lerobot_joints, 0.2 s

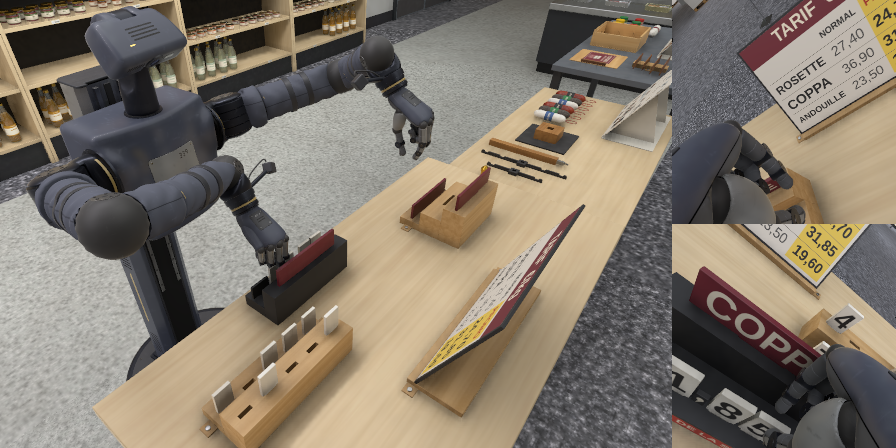R joints 109 16 -102 129 68 -91 120, 398 -5 88, -2 1 -100, 99 -11 -2, 7, tips 15 31 124, 15 63 126, 7 44 72, -10 41 65, -21 39 59. L joints 107 60 -77 101 80 -88 40, 558 301 270, 0 0 -100, -100 0 0, 8, tips 15 -31 125, 16 -63 126, 7 -44 74, -10 -40 66, -21 -39 59. Torso joints 618. Camera 924 -545 758, -44 66 -61, 83 55 0
{"right_j1.pos": 108.9, "right_j2.pos": 16.2, "right_j3.pos": -102.0, "right_j4.pos": 129.0, "right_j5.pos": 68.4, "right_j6.pos": -90.6, "right_j7.pos": 120.2, "right_grip.pos": 8, "right_thumb_x.pos": 14.9, "right_thumb_y.pos": 31.4, "right_thumb_z.pos": 124.4, "right_index_x.pos": 15.1, "right_index_y.pos": 63.0, "right_index_z.pos": 125.9, "right_middle_x.pos": 6.7, "right_middle_y.pos": 44.4, "right_middle_z.pos": 72.2, "right_ring_x.pos": -10.2, "right_ring_y.pos": 41.2, "right_ring_z.pos": 64.9, "right_little_x.pos": -21.1, "right_little_y.pos": 39.2, "right_little_z.pos": 59.2, "left_j1.pos": 107.2, "left_j2.pos": 59.6, "left_j3.pos": -76.6, "left_j4.pos": 100.5, "left_j5.pos": 79.6, "left_j6.pos": -87.8, "left_j7.pos": 39.9, "left_grip.pos": 8, "left_thumb_x.pos": 15.0, "left_thumb_y.pos": -30.6, "left_thumb_z.pos": 124.7, "left_index_x.pos": 15.6, "left_index_y.pos": -62.8, "left_index_z.pos": 125.8, "left_middle_x.pos": 6.6, "left_middle_y.pos": -44.1, "left_middle_z.pos": 73.9, "left_ring_x.pos": -9.9, "left_ring_y.pos": -39.9, "left_ring_z.pos": 65.7, "left_little_x.pos": -21.4, "left_little_y.pos": -38.9, "left_little_z.pos": 59.2, "t1.pos": 617.6}

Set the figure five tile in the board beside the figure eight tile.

{"right_j1.pos": 113.4, "right_j2.pos": 17.1, "right_j3.pos": -97.3, "right_j4.pos": 128.7, "right_j5.pos": 75.3, "right_j6.pos": -92.0, "right_j7.pos": 117.7, "right_grip.pos": 8, "right_thumb_x.pos": 14.9, "right_thumb_y.pos": 31.3, "right_thumb_z.pos": 124.5, "right_index_x.pos": 15.1, "right_index_y.pos": 62.9, "right_index_z.pos": 125.9, "right_middle_x.pos": 6.6, "right_middle_y.pos": 44.6, "right_middle_z.pos": 72.2, "right_ring_x.pos": -10.2, "right_ring_y.pos": 40.2, "right_ring_z.pos": 65.2, "right_little_x.pos": -20.8, "right_little_y.pos": 38.8, "right_little_z.pos": 58.6, "left_j1.pos": 107.2, "left_j2.pos": 59.7, "left_j3.pos": -76.6, "left_j4.pos": 100.6, "left_j5.pos": 79.6, "left_j6.pos": -87.8, "left_j7.pos": 39.9, "left_grip.pos": 8, "left_thumb_x.pos": 15.0, "left_thumb_y.pos": -30.4, "left_thumb_z.pos": 124.8, "left_index_x.pos": 15.0, "left_index_y.pos": -62.8, "left_index_z.pos": 125.8, "left_middle_x.pos": 6.6, "left_middle_y.pos": -44.1, "left_middle_z.pos": 73.5, "left_ring_x.pos": -9.9, "left_ring_y.pos": -39.7, "left_ring_z.pos": 65.3, "left_little_x.pos": -21.2, "left_little_y.pos": -38.9, "left_little_z.pos": 59.3, "t1.pos": 617.7}
